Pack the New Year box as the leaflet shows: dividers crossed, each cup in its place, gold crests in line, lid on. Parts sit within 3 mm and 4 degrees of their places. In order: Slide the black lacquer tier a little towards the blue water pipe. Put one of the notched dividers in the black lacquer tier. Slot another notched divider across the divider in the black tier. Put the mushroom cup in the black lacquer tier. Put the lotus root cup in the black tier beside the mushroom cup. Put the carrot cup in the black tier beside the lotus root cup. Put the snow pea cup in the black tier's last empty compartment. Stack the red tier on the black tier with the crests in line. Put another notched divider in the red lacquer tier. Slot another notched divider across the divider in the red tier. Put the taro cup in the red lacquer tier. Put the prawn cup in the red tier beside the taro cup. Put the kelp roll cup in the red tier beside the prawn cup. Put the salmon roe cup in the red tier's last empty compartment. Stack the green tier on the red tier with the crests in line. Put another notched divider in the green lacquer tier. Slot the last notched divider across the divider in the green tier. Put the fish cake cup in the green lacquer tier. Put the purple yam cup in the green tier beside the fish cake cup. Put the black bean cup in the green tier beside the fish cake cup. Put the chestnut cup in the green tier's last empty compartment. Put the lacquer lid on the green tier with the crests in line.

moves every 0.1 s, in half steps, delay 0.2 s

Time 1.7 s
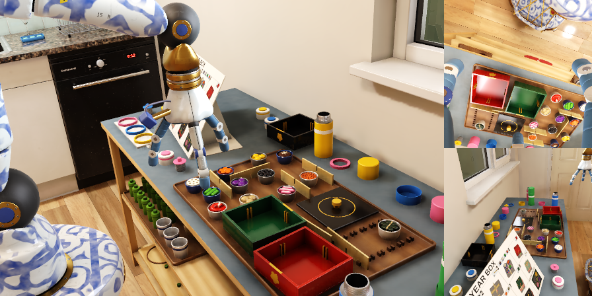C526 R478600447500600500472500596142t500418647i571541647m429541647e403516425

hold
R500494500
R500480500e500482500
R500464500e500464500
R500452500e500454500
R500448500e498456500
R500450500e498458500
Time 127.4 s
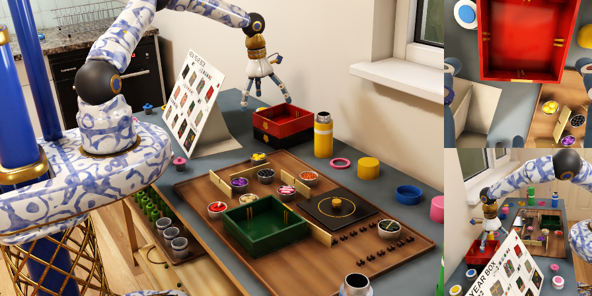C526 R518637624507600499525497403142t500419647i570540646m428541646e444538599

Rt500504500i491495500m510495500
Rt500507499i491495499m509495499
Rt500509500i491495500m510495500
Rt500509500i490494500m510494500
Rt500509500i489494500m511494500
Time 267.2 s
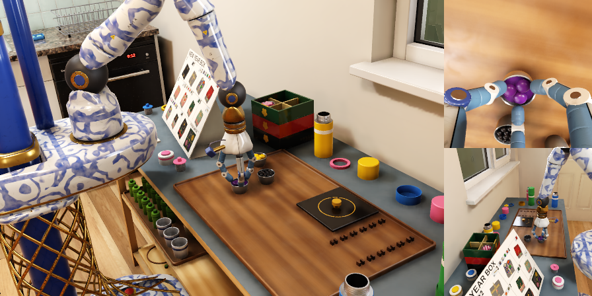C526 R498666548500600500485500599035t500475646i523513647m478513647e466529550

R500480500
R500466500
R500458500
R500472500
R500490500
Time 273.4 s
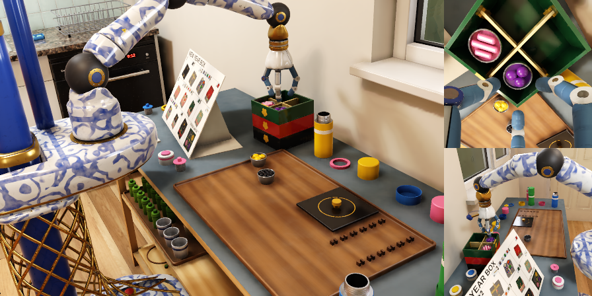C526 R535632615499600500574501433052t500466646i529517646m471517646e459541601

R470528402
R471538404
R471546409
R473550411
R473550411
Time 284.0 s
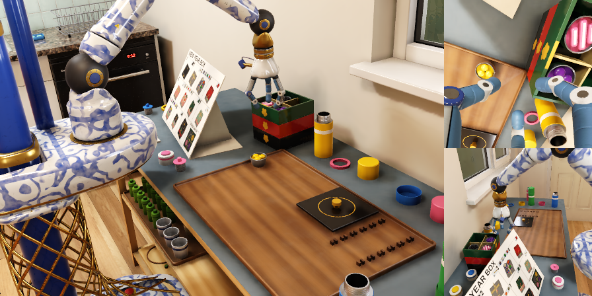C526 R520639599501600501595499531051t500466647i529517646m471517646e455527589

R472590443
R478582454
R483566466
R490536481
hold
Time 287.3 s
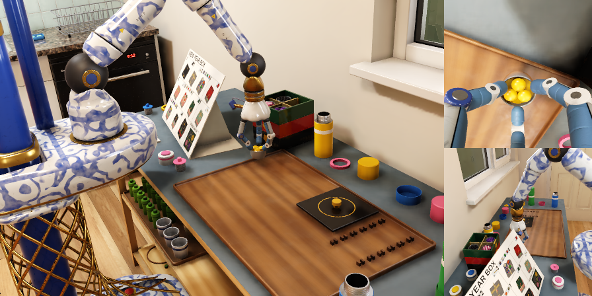C526 R514659585500600500595500531036t500476646i523513646m477513647e463532585

R505472504500498500500
R509440510500496500500e473472505
R515416518501494498500e462464505
R521408525501492498500
R528408534500488500500
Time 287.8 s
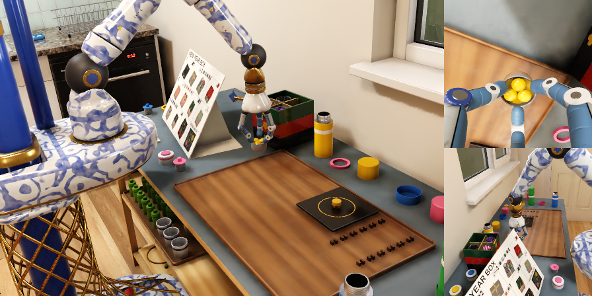C526 R515649587501600500594499534036t500476646i523513646m477513647e458528585

R536412543498486499500
R544426554499482497500
R552438562501480498500
R558452568501478498500
R563466574501476496500
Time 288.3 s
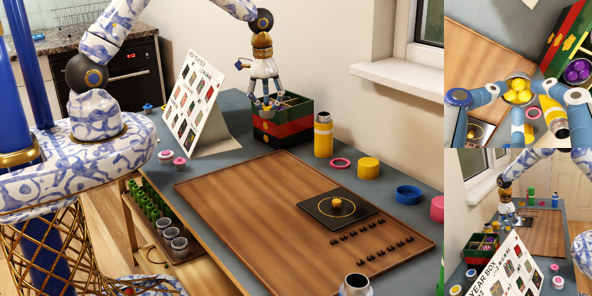C526 R526628600502600500588498547036t500476646i523513646m477513647e455525587

R564480576501474496500
R565492579501474496500
R566508577501474496500
R564520576501474496500
R555526560503480497500
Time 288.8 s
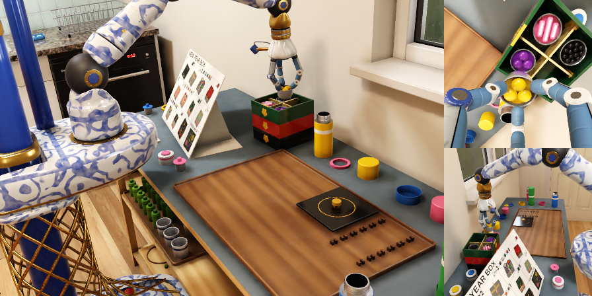C526 R544624621504600501574497567036t500476646i523513646m477513647e465541593

R539526544503486497500
R522516523503492497500
R507506509
hold
R500498500501500498500
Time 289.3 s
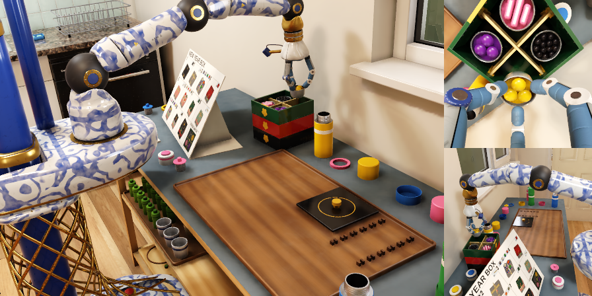C526 R551628629505600503567495574036t500476646i523513646m477513647e473559595

hold
hold
R499518497499500502500
R499538496498500506500
R499550496
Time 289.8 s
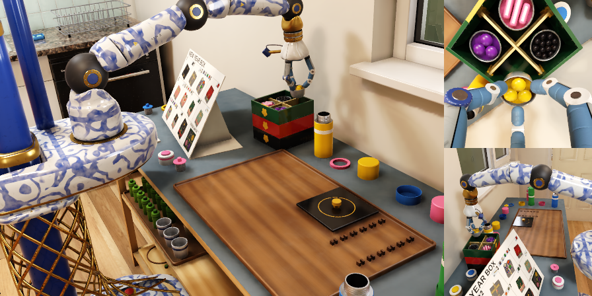C526 R551629629505600503567494574036t500476646i523513646m477513647e473558595

R501550498
R497538501
R500528500
R500514500
hold
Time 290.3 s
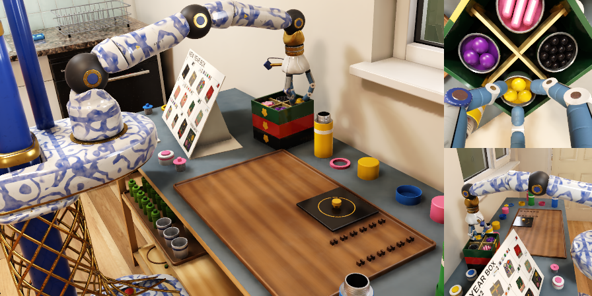C526 R551641629503600502567496574036t500476646i523513646m477513647e475564596

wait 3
Rt500506497i490495496m510494496
Rt500500499i497498499m503498499
R500500500t500496500i501501500m499501500
Rt500495501i502502500m498502500
hold
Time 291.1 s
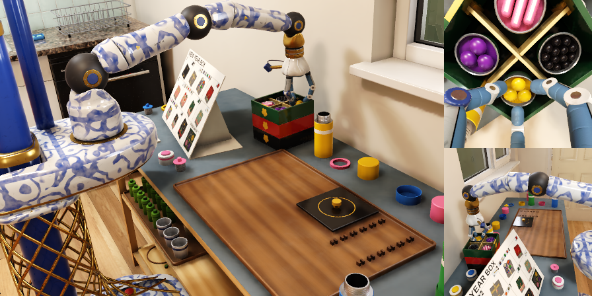C526 R551641629503600502567496574036t500475646i523513646m477513647e475565596

R500498500t500497500i503502500m497502500
R500492500t500495500i505503500m495503500
R500486500i504502500
R500476500
R500470500
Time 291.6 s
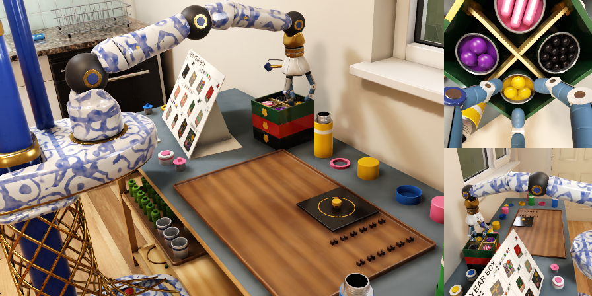C526 R551640629503600502567496574049t500467647i528517646m472516647e475564596

R498464499
R498464499
R500474500
hold
hold
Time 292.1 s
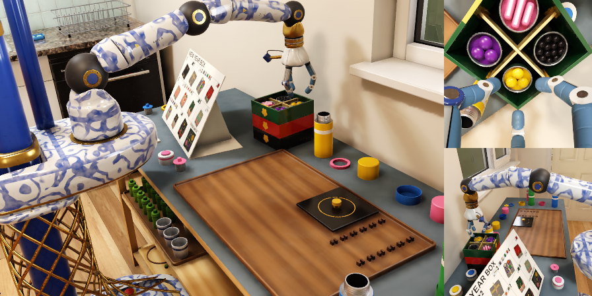C526 R551632629503600502567496574052t500466647i529517647m471517647e474561595

hold
B500499500
B500491500
B501478500
B501465500
B502457500
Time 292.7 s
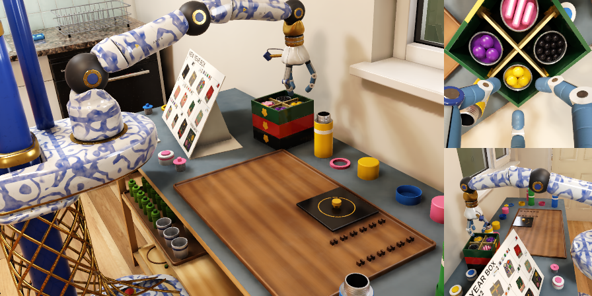C526 R551632627503600502567496574052t500466647i529517647m471517647e476561592

B501456500
B501464500
B501478499
hold
hold
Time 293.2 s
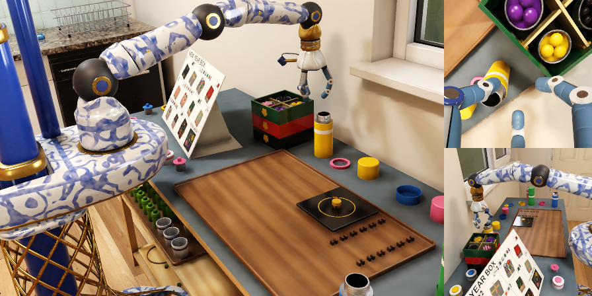C526 R562632608503600503567496574052t500466647i529517647m471517647e486561575

hold
hold
hold
hold
R499500468t500503500i498499500m502499500
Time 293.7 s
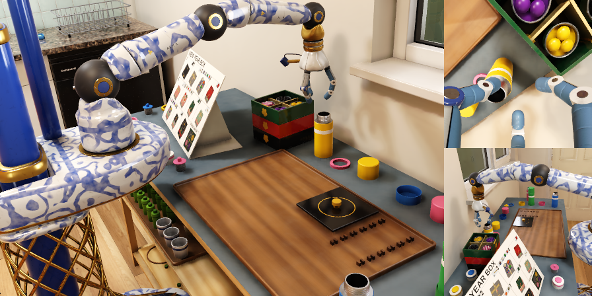C526 R562632609503600502567496574052t500466647i529517647m471517647e486561575

R499502432500502500500t500505500i496498500m504497500
R497504403t500505500m504497500
R498510393499502502500t500505500i496498500m504497500
R498516389497502501500t500501500i499499500m501500500
R499520391497504501500t500504498i495497498m506497498
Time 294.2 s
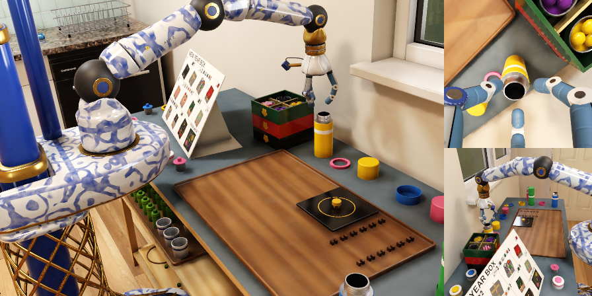C526 R562633591503600502568496573042t500472647i525515646m475514647e485549568

R496526392t500501500i498499500m502499500
R496530392499502502500t500502499i498499499m503499499
R498534393499502502500t500505499i494497498m506497498
R500538394497504501500t500500501i500500501m500500501
R498540395t500501500i499499500m502499500
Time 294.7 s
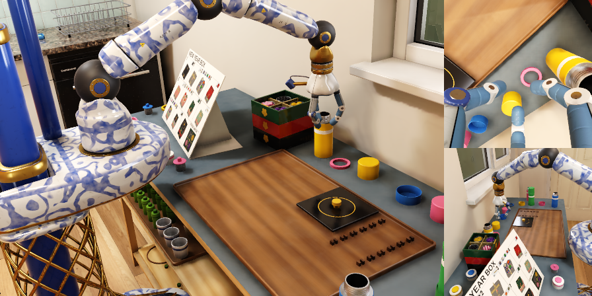C526 R562639566502600502570497572035t500475646i522513646m478513646e486544556

R498538395499502502500t500497501i503501501m497502501
R498534395499502502500i502501501
R498534393
R498534395497504501500
R497530397
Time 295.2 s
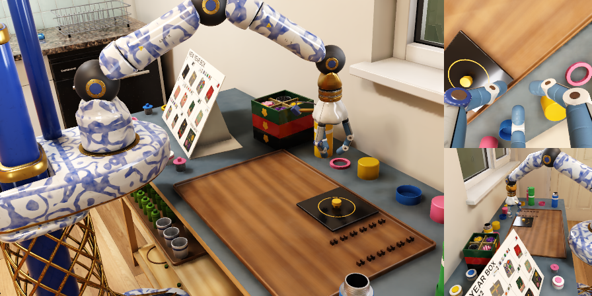C526 R561649538501600501571499570035t500475646i522513646m478513646e490547542

R498526412
R498520429500502500500
R499510461
hold
hold
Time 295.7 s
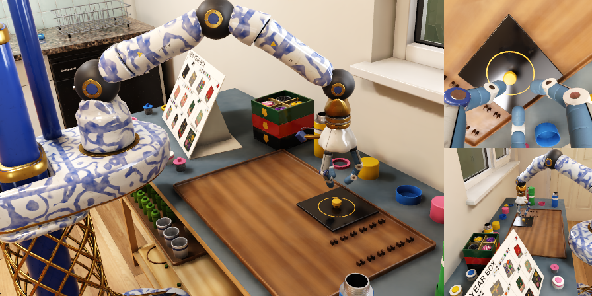C526 R560656515500600501573500568036t500474646i523513647m478513646e492552531

hold
R498524499e505514508
R496548501
R496558501
R498548499
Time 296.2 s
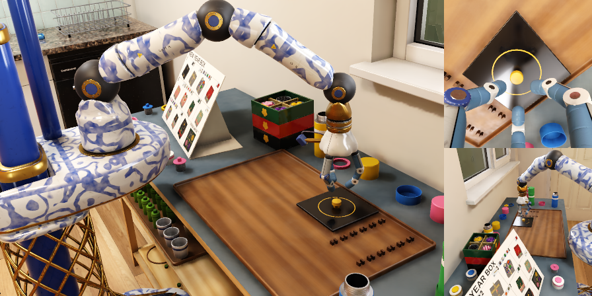C526 R560661515500600500573500568036t500474646i523513647m478513646e494555532

R498536499
R500524500498500499500
R500512500
R500504500
hold
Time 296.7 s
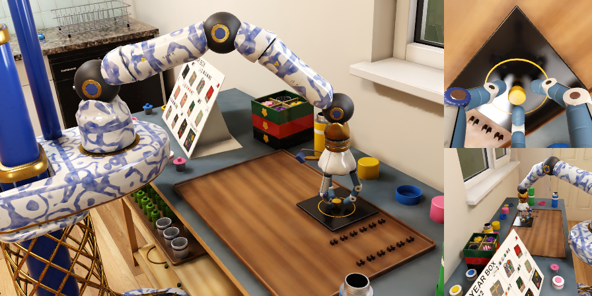C526 R560670515500600500573500568036t500474646i523513647m478513646e495560532

Rt500502500i497499500m501499500
Rt500508500i493496500m506496500
Rt500512500i489494500m509494500
Rt500512500i489494500m510494500
Rt500499500i495497500m509495500
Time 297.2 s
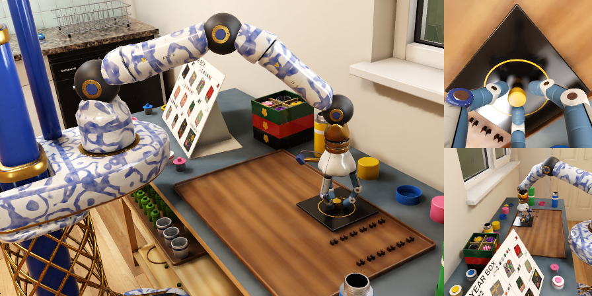C526 R560670515500600499573500568021t500483647i515509647m483510647e495560532

Rt500506497i493495496m507495496
Rt500517490i479488485m520488486
Rt500527484i469483475m530483476
hold
Rt500526485m530482477
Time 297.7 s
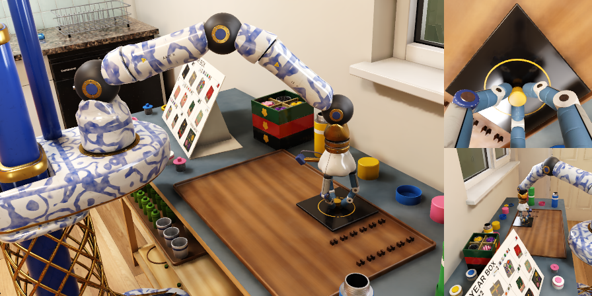C526 R560670515500600499573500568016t500484646i513507646m485509646e495560532

R500496500t500526484i470483476m530482476
R500488500i469483475m531482475
R500476500t500527484m532481475
R500462500t500527483i468482474m532481474
R500456500t500528483i467482473m532480473
R500470500
R498486499
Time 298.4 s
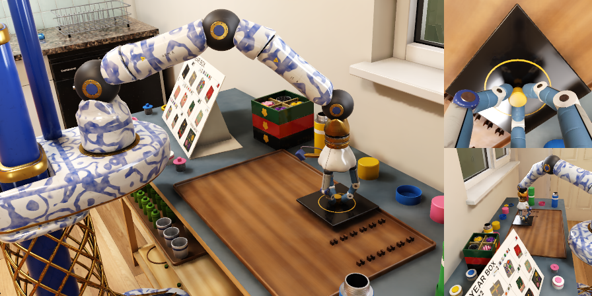C526 R560664515500600500573500568016t500484646i513507646m485509646e494556532

hold
R500498500
R498496506500498500500
R492488529500486500500
R482474555500470500500i467482472m533480472
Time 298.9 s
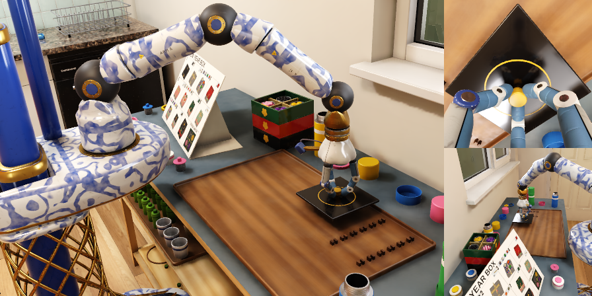C526 R560662515500600500573500569016t500484646i513507646m485509646e493554533

R473462582500458500500
R470454594500450500500
R468450601499446502500
R467446603499446502500
R468444599499446502500
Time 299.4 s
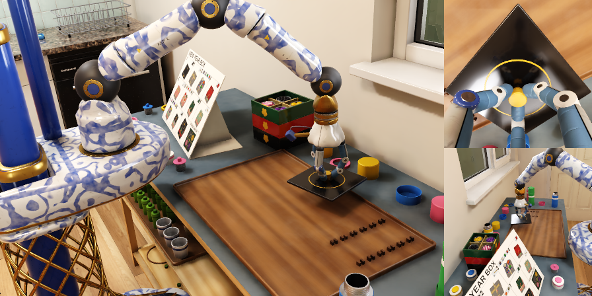C526 R553652535501600499542500591016t500484646i513508646m485509646e487541541

R468442599500446500500
R466442598500448500500
R467442597499448502500
R469444597499448502500
R468450601499446502500
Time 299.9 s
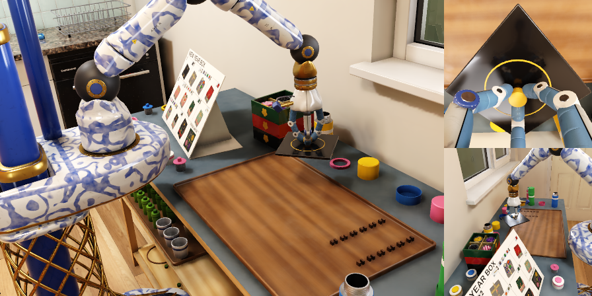C526 R545639559502600499500501600016t500484646i513508646m485509646e477529550

R466460607502444501500
R466470607502442501500
R466484607500442500500e486498539
R466494607500444500500
R471502592500452500500
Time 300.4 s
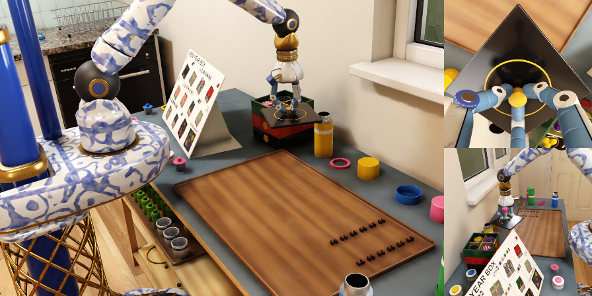C526 R537629586501600500451501587016t500484646i513508646m485509646e471526558

R478504566500464500500
R488504534502480501500
R496500511502494501500
Rm533479472
hold
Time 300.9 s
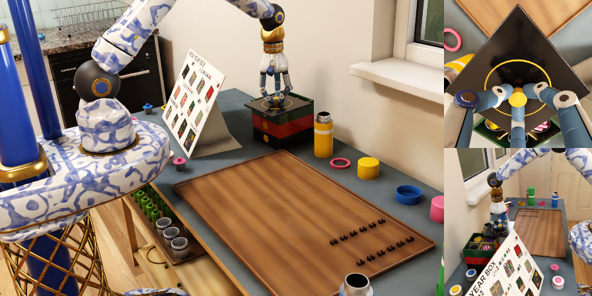C526 R531629603501600500426501567016t500484646i513508646m485509646e471527563

R501498504
R506500525
R512500549501500503500
R515502563
R517500566501500503500
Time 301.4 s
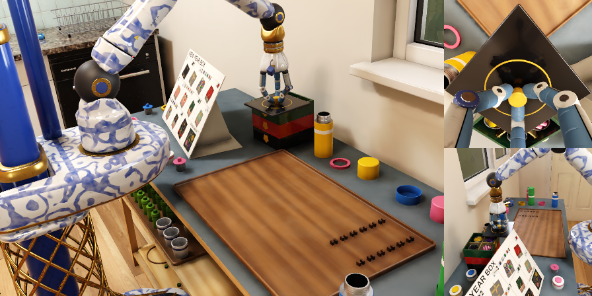C526 R532629607501600500426501567016t500484646i513508646m485509646e472530566

R516500567501500503500
R518500568501500503500
R517502566501500503500
R514502562
R510510542502500501500
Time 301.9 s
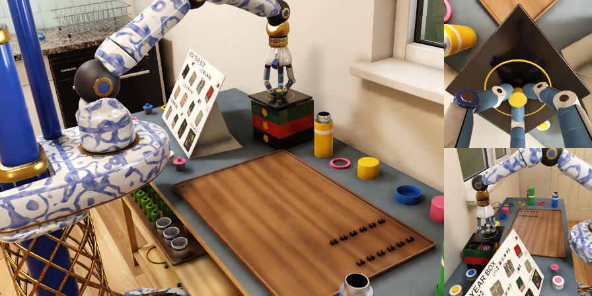C526 R536630624498600501426498567016t500484646i513508646m485508646e477544576

R506518519
R502518505
R500514500
R500508500
R503504499
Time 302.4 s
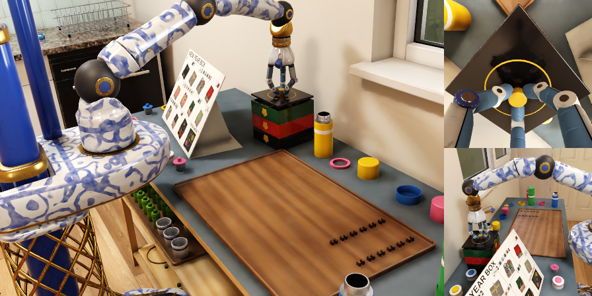C526 R538634632497600501426497567016t500484646i513508646m485508646e479552580

R503502499501500498500
R503502499
R501502498499500496500
R500504500498500495500
R500502500499500496500
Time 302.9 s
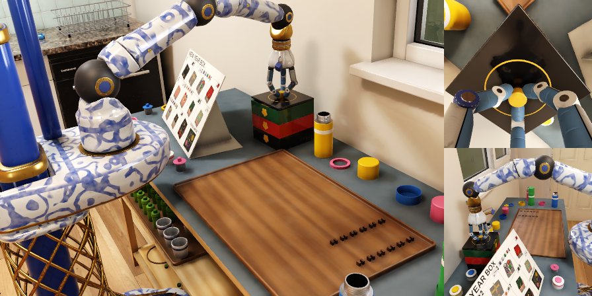C526 R538635631498600501426498567016t500484646i513508646m485509646e479552580

R500500500i468482473m533479471
hold
hold
Rt500515493i482490489m519488488
Rt500501500i499500500m501500500
Rt500499500i501500500m499500500
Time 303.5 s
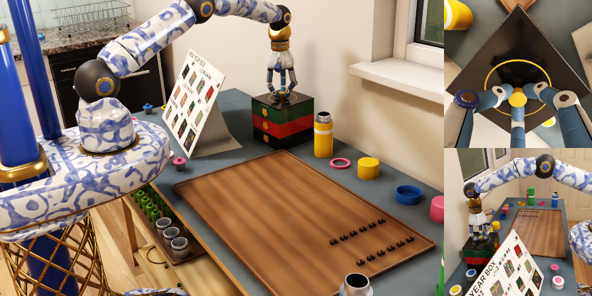C526 R538636631500600501426499567016t500484646i513507646m485509646e478551580

Rt500499500i501500500m499500500
Rt500498499i501500499m499500499
R500500500t500498499i501501499m498501499
Rt500491499i508505499m493504499
Rt500493500i508505500m494504500
Ri506504500m496502500
